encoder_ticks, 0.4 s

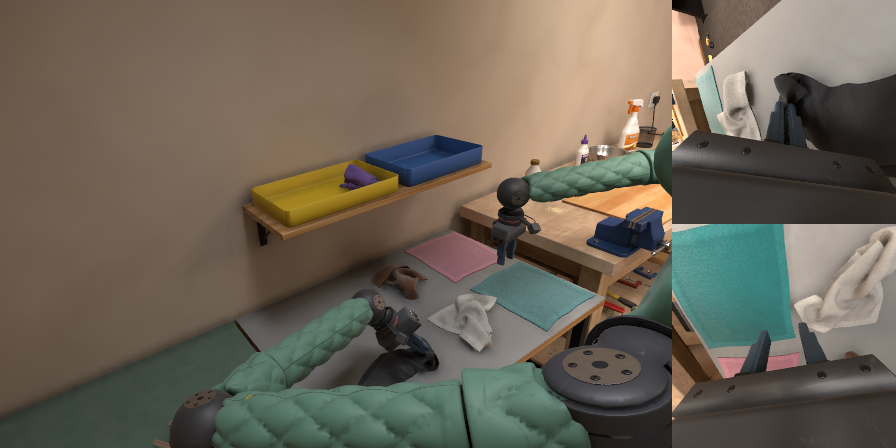R joints 101 70 -108 124 88 -81 49, 620 -361 163, 0 0 -100, -9 100 0, 40. L joints 72 45 -93 115 108 -54 29, 589 15 49, -32 -60 -73, 35 64 -68, 3. Torso joints 654. Camera -49 678 856, 75 -50 -43, -57 -82 -6
3197,2840,814,3460,3051,1129,2605,40,2867,2558,988,3354,3278,1430,2376,3,654

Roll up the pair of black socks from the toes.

3198,2840,814,3459,3051,1128,2605,41,2814,2576,1023,3314,3384,1431,2255,4,653
